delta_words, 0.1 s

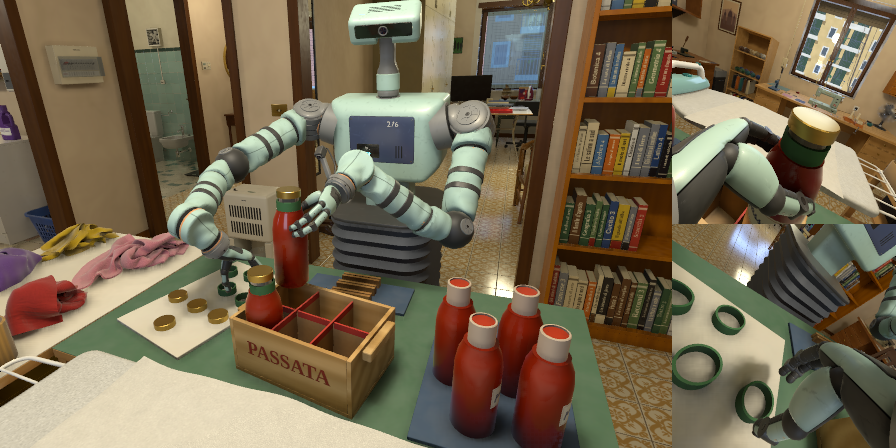R -235 472 856, 0 100 -1, 84 1 55, 55, tips 12 6 104, 18 73 105, 4 73 105. L -92 274 736, -87 42 -25, -27 0 96, 58, tips 11 -5 105, 16 -74 106, 3 -77 106. Base. Camera 534, -1 36 93, 100 3 0

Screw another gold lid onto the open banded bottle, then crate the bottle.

R away 1 tipaway 0t500500500i500500500m500500500 L left 4 up 2 near 14 tipaway 0 close 15t505462492i500523497m501517498 B500500500
